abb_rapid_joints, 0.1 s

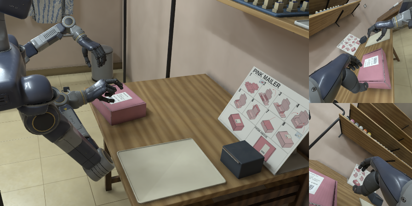R joints 2 35 -83 111 -63 -98 69, 452 30 953, 86 -8 -50, 50 -7 87, 55, tips 15 12 124, 24 82 125, 6 82 125, -10 40 66, -21 40 60. L joints 72 76 -60 80 117 -88 -55, 476 311 977, 12 -28 -95, -39 87 -31, 55, tips 15 -12 124, 21 -81 125, 4 -82 126, -12 -82 122, -28 -84 110. Torso joints 464. Base. Camera -91 -1077 1596, 49 72 -49, 84 -53 5
T_ROB_R: MoveAbsJ [1.6,35.3,-82.9,110.6,-62.9,-97.9,69.3], vmax, fine, tool0;
T_ROB_R: g_MoveTo 54.8;
T_ROB_R: Set_thumb [14.8,11.9,124.4];
T_ROB_R: Set_index [23.6,81.7,125.1];
T_ROB_R: Set_middle [6.2,81.7,125.0];
T_ROB_R: Set_ring [-9.9,40.1,66.2];
T_ROB_R: Set_little [-21.1,39.5,59.7];
T_ROB_L: MoveAbsJ [72.0,75.8,-59.6,80.5,117.5,-87.8,-55.2], vmax, fine, tool0;
T_ROB_L: g_MoveTo 55.1;
T_ROB_L: Set_thumb [14.7,-11.6,124.1];
T_ROB_L: Set_index [21.1,-81.4,125.5];
T_ROB_L: Set_middle [3.9,-82.1,125.6];
T_ROB_L: Set_ring [-12.4,-82.2,122.1];
T_ROB_L: Set_little [-27.9,-84.4,109.6];
Set_torso [463.8];
Set_base [0.0,0.0,0.0];

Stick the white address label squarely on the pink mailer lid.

Stop;
